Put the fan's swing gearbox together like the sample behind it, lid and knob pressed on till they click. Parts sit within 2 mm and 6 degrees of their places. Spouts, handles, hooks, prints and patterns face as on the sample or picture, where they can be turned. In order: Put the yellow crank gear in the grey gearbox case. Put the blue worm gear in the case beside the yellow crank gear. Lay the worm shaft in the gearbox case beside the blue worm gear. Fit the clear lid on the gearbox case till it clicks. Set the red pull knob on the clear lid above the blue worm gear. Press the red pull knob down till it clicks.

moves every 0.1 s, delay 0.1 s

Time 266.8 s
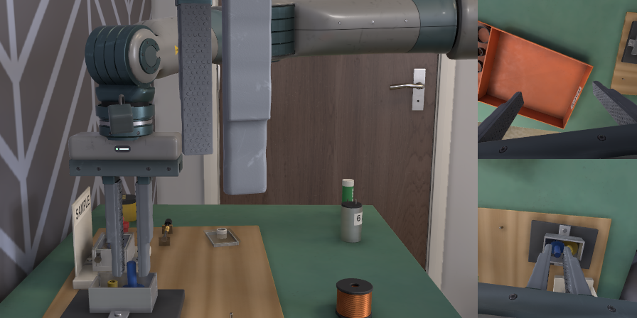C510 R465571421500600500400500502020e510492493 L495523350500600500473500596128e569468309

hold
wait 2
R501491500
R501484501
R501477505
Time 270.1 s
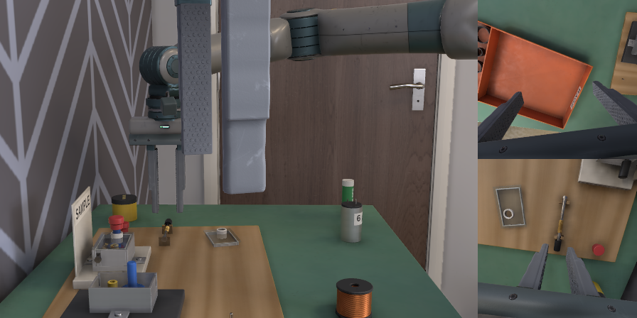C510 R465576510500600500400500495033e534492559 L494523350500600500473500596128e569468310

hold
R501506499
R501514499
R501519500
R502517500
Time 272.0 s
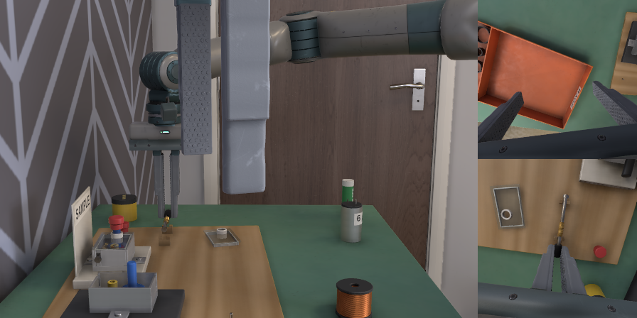C510 R465577510500600499400500495012e534494559 L494523350500600500473500596128e569468310

R505476473500511500500
R507486452501521500500e481493476
R509493435501531500500e475495465
R510497424500539499500e472498457
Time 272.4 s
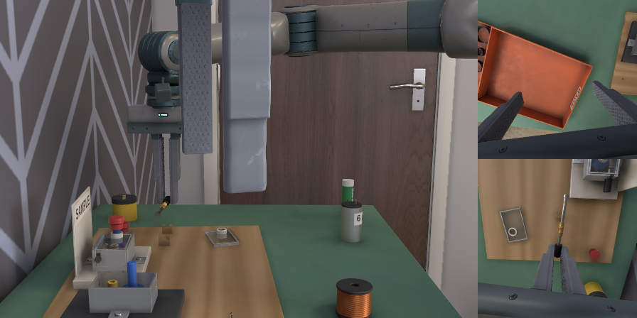C510 R467569500500600500401500510012e532490557 L495523350500600500473500596128e569468310

R511498422500544500500e472500454
R511498423499546500500e474501453
R512498425500547500500e475501450
R511498426500548500500e477501447
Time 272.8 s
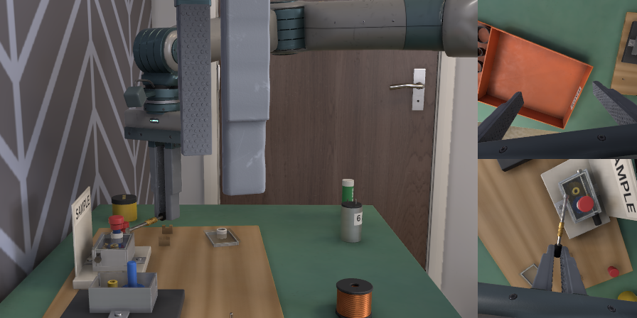C510 R469569475500600500417500556012e523489543 L494523350500600500473500596128e569468310

R511499426500548500500e478501444
R511499424500548501500
R511499422500547501500
R511499426500542501500
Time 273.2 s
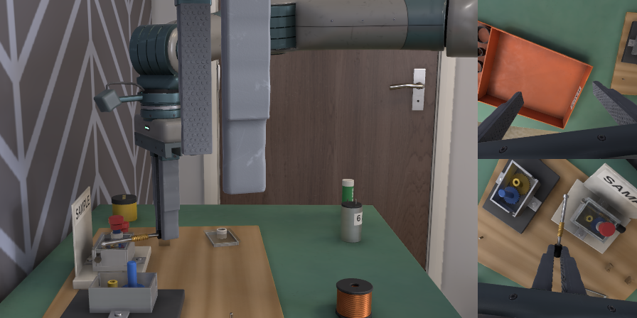C510 R473569450501600500459500591012e516489525 L494523350500600500473500596128e569468310

R510500433499534500500
R508503451499524500500
R506505468499515500500
R503505484500508501500
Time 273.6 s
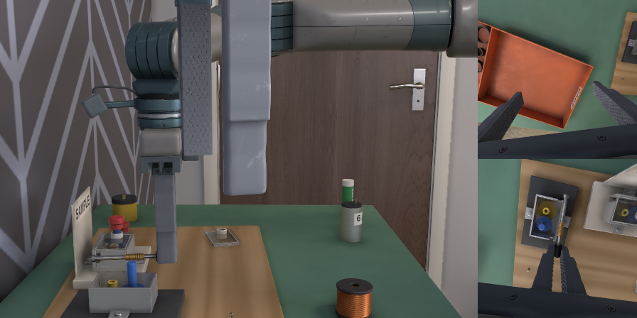C510 R475570429501600500496500600012e511490506 L495523350500600500473500596128e569468309

hold
R501500499
hold
hold
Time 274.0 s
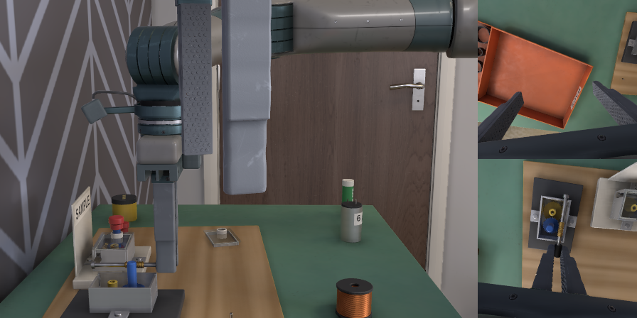C510 R476571426500600500501500600012e511491503 L495523350500600500473500596128e569468309

hold
hold
R501499501
R501499502
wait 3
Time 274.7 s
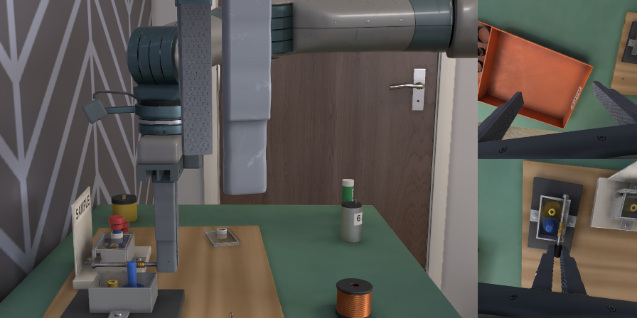C510 R476571426500600500500500600012e511491503 L495523350500600500473500596128e569468309

hold
R501503500499501504500
R501506500499501507500
R501509500499501508500
R500509501500500506500
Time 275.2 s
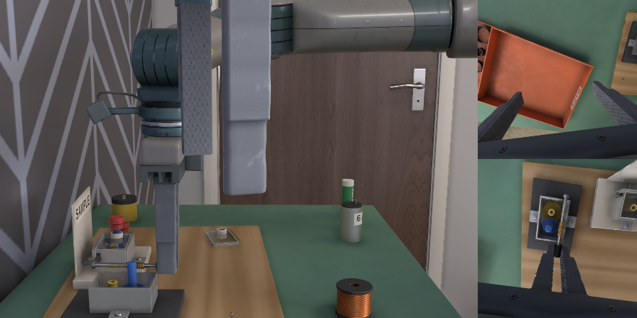C510 R476572426497600500501500600012e511491504 L495523350500600500473500596128e569468309

R500509500
R500510500
R501509500500500498500
R501508500500500496500
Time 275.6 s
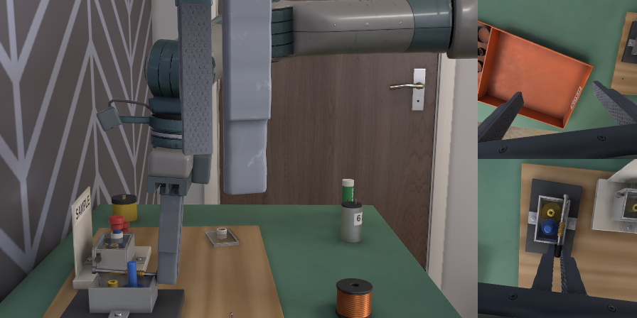C510 R475575426492600500501500600012e511493505 L495523350500600500473500596128e569468309

R501505500500500494500
R502503500500500493500
hold
hold
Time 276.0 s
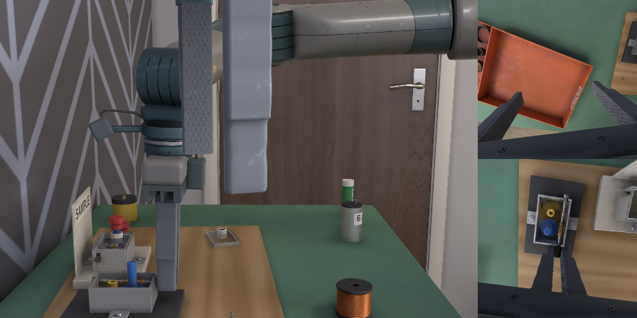C510 R475578426498600500501500600012e511495503 L495523350500600500473500596128e569468309

hold
hold
R501500501500500500510
hold
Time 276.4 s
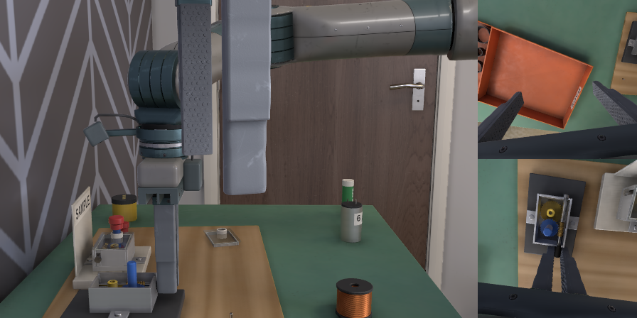C510 R475578426500600500501500600012e511495503 L495523350500600500473500596128e569468309

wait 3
R501498500
hold
hold
R501491500
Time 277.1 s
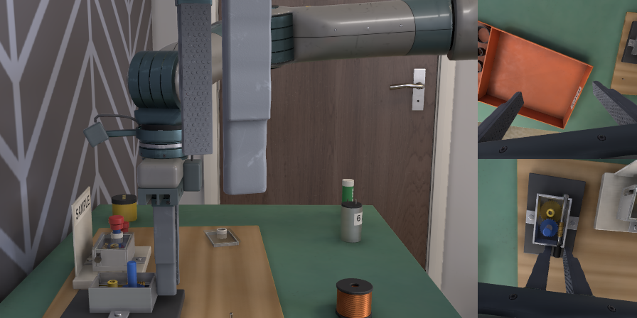C510 R475578426500600500501500600022e511495503 L495523350500600500473500596128e569468309

R501483501
R501474502e499485499
R502472505500500500516
R504478515500499500500
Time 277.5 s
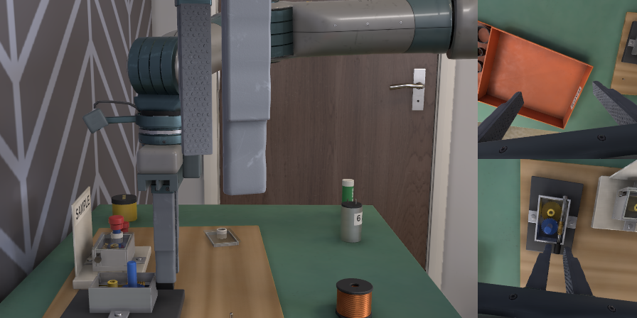C510 R475573426500600500501500600022e511493503 L495523350500600500473500596128e569468309

R506487529500498500500
R511495549500496500500
R514498564500494500500
R517499576500493499500
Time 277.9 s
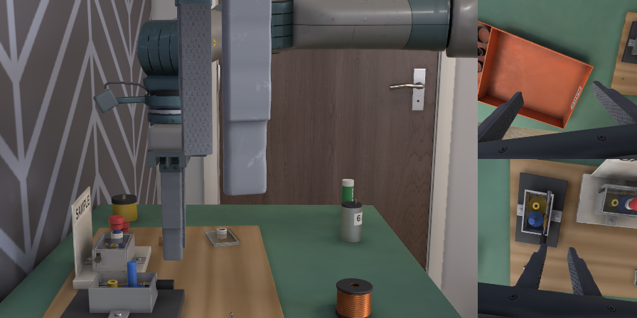C510 R478569437499600500499500600038e512489511 L495523350500600500473500596128e569468309

R518499581500492499500
R519499583500491499500e529498572
R519500583500490500500
R520501583500490500500
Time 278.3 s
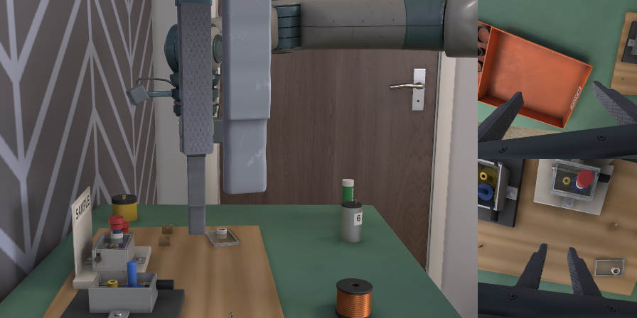C510 R483568464500600499489501599038e520489536 L495523350500600500473500596128e569468310

R520504581501491499500
R517510574501492499500
R515516562501494499500
R510520542500496500500
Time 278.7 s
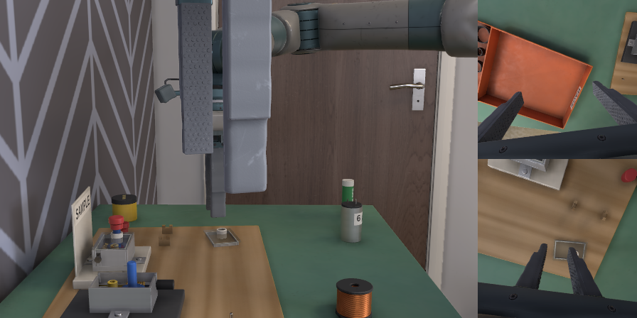C510 R489571490500600499479501598038e534489559 L495523350500600500473500596128e569468310

R506520524500497500500
R503514509
hold
hold
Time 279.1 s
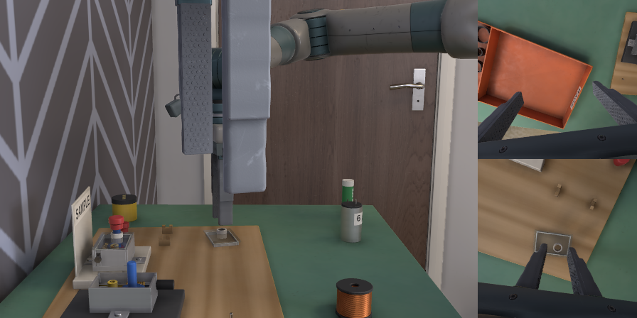C510 R491577498500600499475501597038e541492566 L494523350500600500473500596128e569468310

hold
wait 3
R501498498
hold
hold
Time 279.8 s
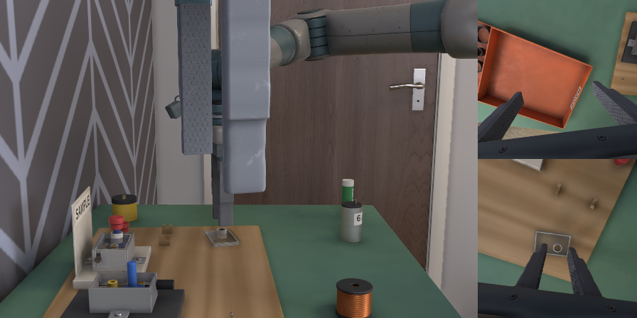C510 R491577498500600499475501597038e541492566 L494523350500600500473500596128e569468310

hold
hold
R501505500501500500500e496499496
R500511500
R500514500
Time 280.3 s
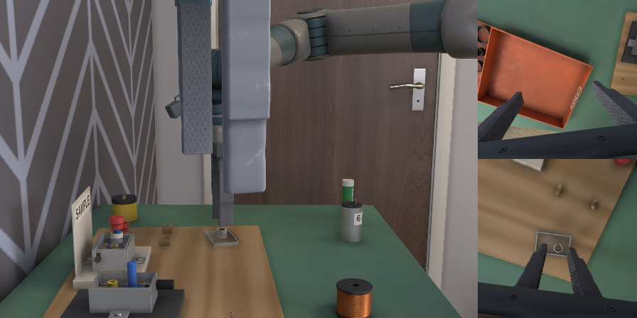C510 R491577498500600499475501597038e540492566 L495523350500600500473500596128e569468310

R500513500
hold
R501504500
hold
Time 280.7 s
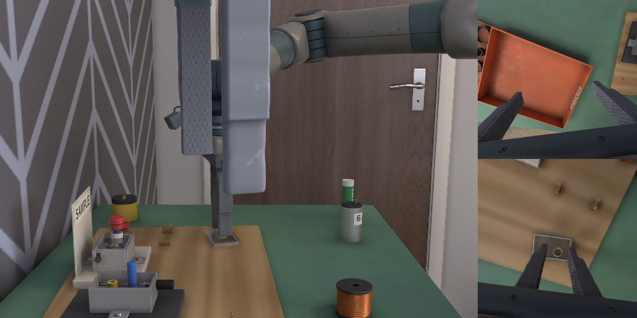C510 R491582498500600500475500597038e539493565 L494523350500600500473500596128e569468310

R501499499500500500473
R501499499
hold
hold
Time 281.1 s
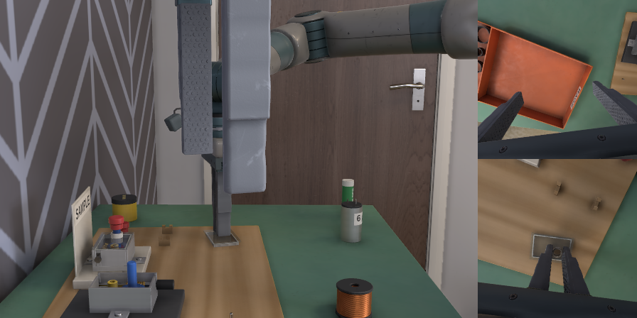C510 R491582498500600500475500597017e539494565 L495523350500600500473500596128e569468310

R501499500500500500493
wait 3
R501492499
R501483499500502500500
R500468495500508501500
R498456489500517501500
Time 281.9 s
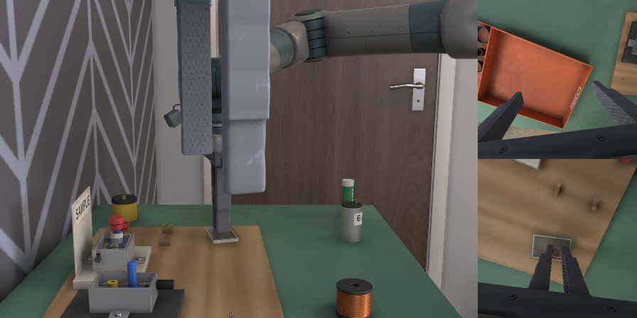C510 R491580498500600500476500597017e540493565 L494523350500600500473500596128e569468310

R492451472500527500500
R488453457501535499500e472480466
R482465443501540499500
R480478438501542500500
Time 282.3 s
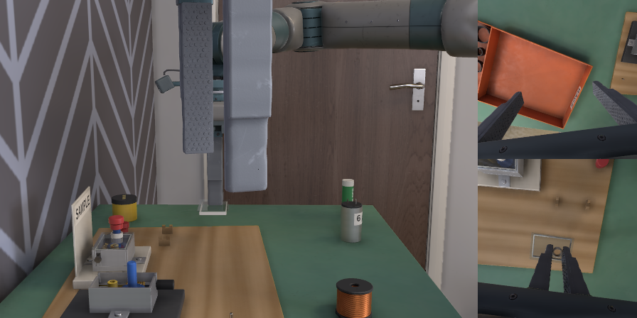C510 R488565489500600500507500600017e536488561 L495523350500600500473500596128e569468310

R480490436500544501500
R481496437500544501500
R481499438500544501500
R481499438500544501500
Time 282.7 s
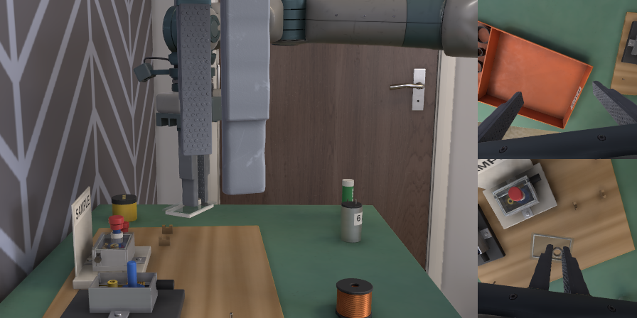C510 R480561468501600501554499584017e524485544 L494523350500600500473500596128e569469310

R480499437500544501500
R480498436500544501500
R479499433500544501500e481499429
R479499432500543501500
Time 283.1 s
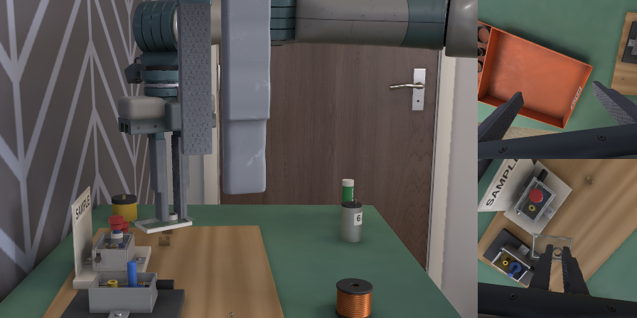C510 R473561447501600501588499547017e515485524 L494523350500600500473500596128e569469310

R480501435500537502500
R483502444500530502500
R487504459499521501500
R492504474499514501500
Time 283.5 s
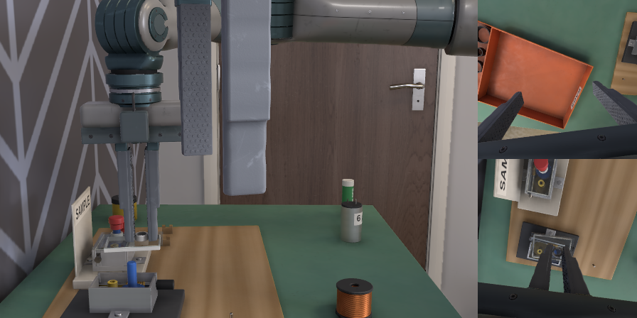C510 R466562426501600501600499507017e511485500 L495523350500600500473500596128e569468310

R496503487
hold
hold
hold
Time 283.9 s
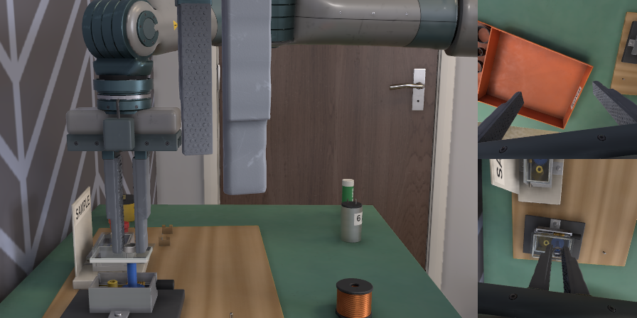C510 R465563421500600500600500498017e510486493 L495523350500600500473500596128e569468309

hold
hold
R501499502
hold
R501499502
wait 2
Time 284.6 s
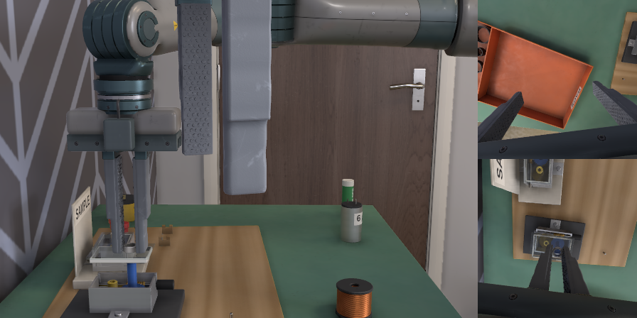C510 R465563422500600500600500498017e510486493 L495523350500600500473500596128e569468309

R502504501501500501500
R502509501502500502500
R502513501503500503500
R501515501504500503500
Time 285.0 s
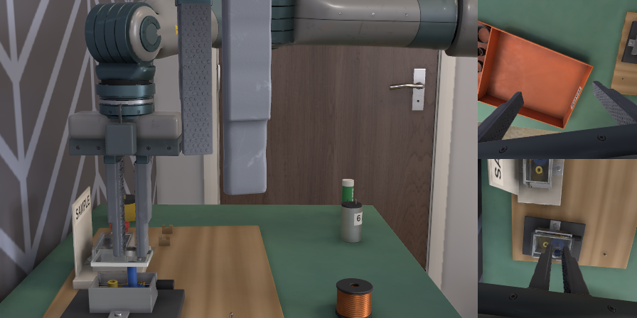C510 R465565422499600502600501498017e510487493 L495523350500600500473500596128e569468309

R501515501
R501515501
R501509500
hold
